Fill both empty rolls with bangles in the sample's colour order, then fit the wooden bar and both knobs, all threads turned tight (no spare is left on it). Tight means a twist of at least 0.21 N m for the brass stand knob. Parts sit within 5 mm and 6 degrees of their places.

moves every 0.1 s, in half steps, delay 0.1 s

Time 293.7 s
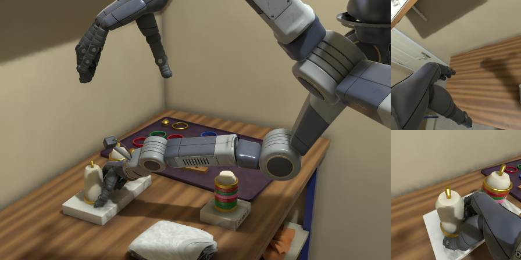C523 R429669535441579483472500596044t515506624i515587625m506544571r490541562l479539555e544623499 L470554433500600500600500501096t515512623i521394624m504394625r487393622l472396602e550556442

R550450514500498500500r500500502l500500503
R567434516r500500502
R585442515500496500500
R599462513500494500500r500499501
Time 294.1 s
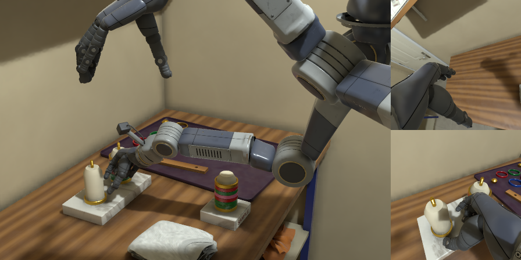C523 R439659538441579482472500596044t515506624i515587625m506544574r490541565l479539559e553627498 L470554433500600500600500501096t515512623i521394624m504394625r487393622l472396602e550556442

R606486510500494500500
R610502508500494500500
R610508510500494500500
R611510516500494500500
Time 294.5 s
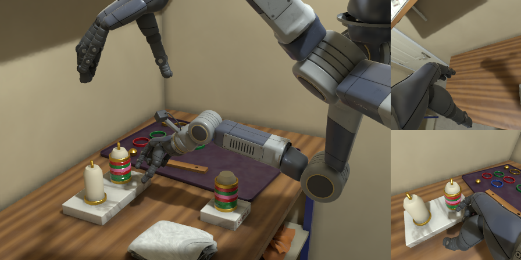C523 R462655540442579480468500595044t515506624i515587625m506544574r490540566l479539559e569633489 L470554433500600500600500501096t515512623i521394624m504394625r487393622l472396602e550556442

R610510522500494500500
R609510528500494500500
R605510535500494500500
R604510539500494500500
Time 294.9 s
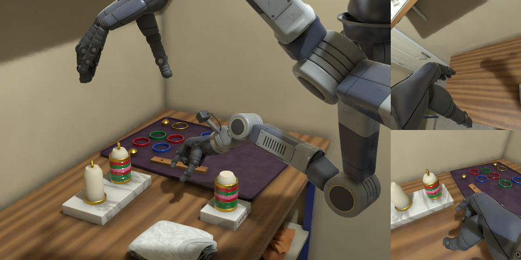C523 R486658545442579478464500593044t515506624i515587625m506544574r490540566l479539559e579634477 L470554433500600500600500501096t515512623i521394624m504394625r487393622l472396602e550556442

R600510543500494500500
R599510548500492500500
R599508552
R596508552500494498500
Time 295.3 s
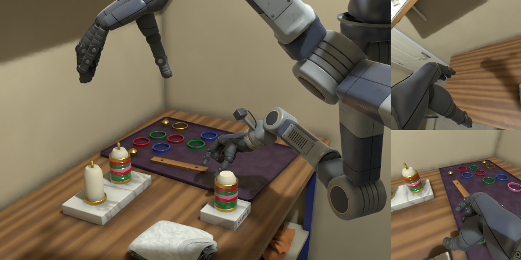C523 R508660555443578475460500591044t515506624i515587625m506544574r490540566l479539559e578634474 L470554433500600500600500501096t515512623i521394624m504394625r487393622l472396602e550556442

R587508549500494498500
R574506543500496500500
R546502524
hold
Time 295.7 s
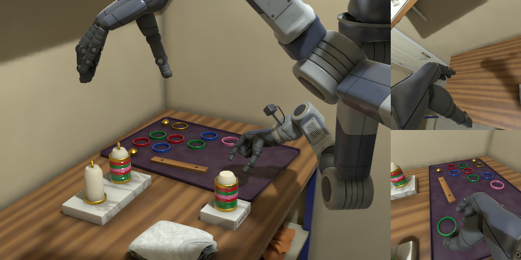C523 R527662566444578473456500590044t515506624i515587625m506544574r490540566l479539559e576634481 L470554433500600500600500501096t515512623i521394624m504394625r487393622l472396602e550556442

hold
hold
hold
hold
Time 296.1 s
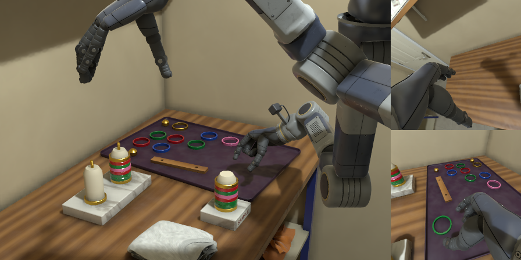C523 R529662567444578473456500590044t515506624i515587625m506544574r490540566l479539559e575634482 L469554433500600500600500501096t515512623i521394624m504394625r487393622l472396602e549556442

R479524495500498500500
R459548491
R456554490502500500500
R464548491
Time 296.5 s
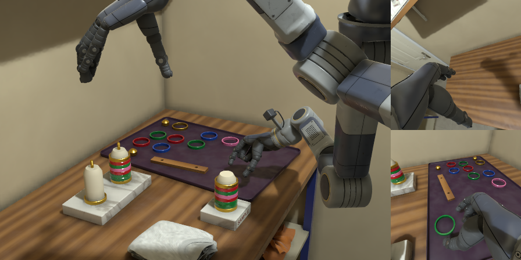C523 R524668566445578472455501589044t515506624i515587625m506544574r490540566l479539559e575634482 L470554433500600500600500501096t515512623i521394624m504394625r487393622l472396602e550556442

R477536491
R489526493
R497514494
L504498498
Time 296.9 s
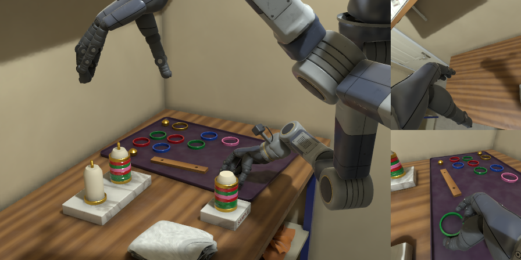C523 R518676565445579473455500589044t515506624i515587625m506544574r490540566l479539559e576634481 L469554433500600500600500501096t515512623i521394624m504394625r487393622l472396602e550556442

R502500498
Rt498504500i500495500
Rt499512500i500487500
hold
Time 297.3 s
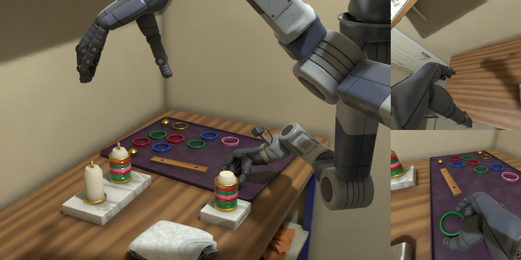C523 R518677565445579473456500590043t516507624i515585625m506544574r490540566l479539559e576634481 L470554433500600500600500501096t515512623i521394624m504394625r487393622l472396602e549556442

Rt499510500i500495500
Rt499502500
Rt499505500i501494500m500500497r500500497l500501498
Ri501493500l501500497
Ri501492499m500500497r500500497l501500497
Rt498506499m500500497r500500497l501501498
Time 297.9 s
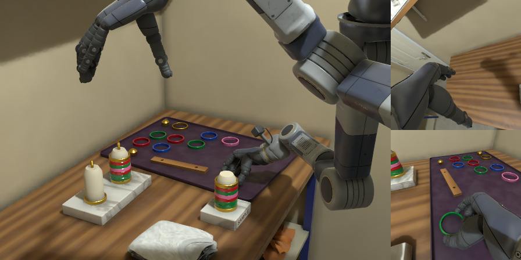C523 R518677565445579473456499590037t517511625i515581626m506544572r490540564l479539558e576634481 L470554433500600500600500501096t515512623i521394624m504394625r487393622l472396602e549556442

Rm500500497r500500497l500500498
hold
Ri500494500m500500497r500501498l500500498
R504498498
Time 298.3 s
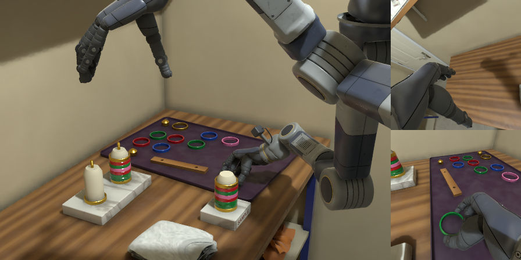C523 R518677565445579473456500590037t517510624i515581625m506544568r490540560l479539555e576634481 L470554433500600500600500501096t515512623i521394624m504394625r487393622l472396602e549556442

R504496498
R502492498t499506500r499501499l500501499
R500486498
R497476494
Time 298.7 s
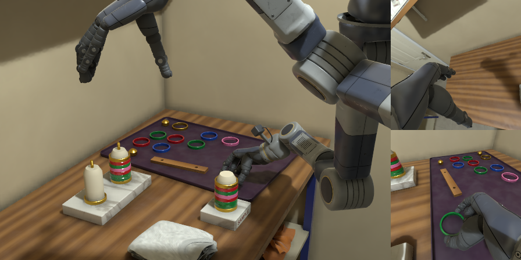C523 R518676565445579473456500590037t515510624i515581625m506544566r490541559l478540553e576634480 L470554433500600500600500501096t515512623i521394624m504394625r487393622l472396602e549556442

R491468491
R473460479t501507500r500501499
R453456468500502500500
R434456456
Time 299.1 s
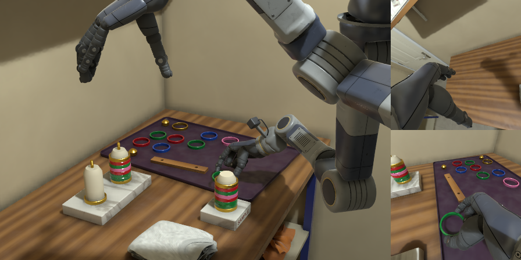C523 R513669562445579473456500590037t515510624i515581625m506544566r490542558l478541553e576634479 L470554433500600500600500501096t515512623i521394624m504394625r487393622l472396602e549556442

R421456450500502500500
R417458448500504500500
R415458453
R414458459500502502500
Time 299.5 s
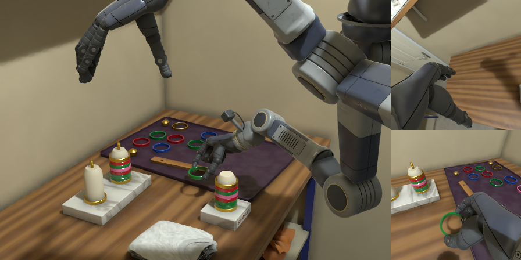C523 R496660551445579474458500591037t515511624i515581625m506544566r490542558l478541553e578634476 L469554433500600500600500501096t515512623i521394624m504394625r487393622l472396602e549556442

R411458463500504502500e489500538
R409458467t502506500
R410458475500504500500
R406456476
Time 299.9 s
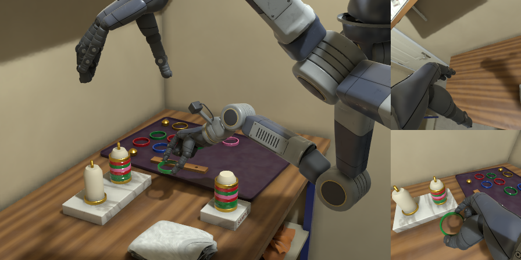C523 R475651544444579476460500592037t516510625i515581625m506544566r490542558l478541553e575634484 L470554433500600500600500501096t515512623i521394624m504394625r487393622l472396602e550556442

R407458480498504500500
R405458482
R407458484500502502500
R416460487502504502500
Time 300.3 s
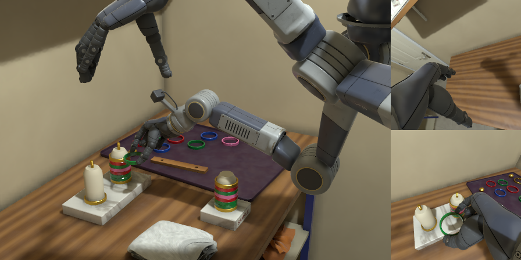C523 R454642540443579476462501592037t517510625i515581625m506544566r490542558l478541553e563630496 L469554433500600500600500501096t515512623i521394624m504394625r487393622l472396602e550556442

R428466489
R459480493
R490492497
hold
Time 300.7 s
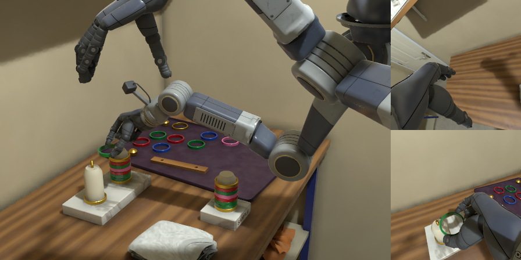C523 R440637539443579478463500593037t517510625i515581625m506544566r490542558l478541553e550625502 L469554433500600500600500501096t515512623i521394624m504394625r487393622l472396602e550556442

hold
hold
Rt499506500
hold
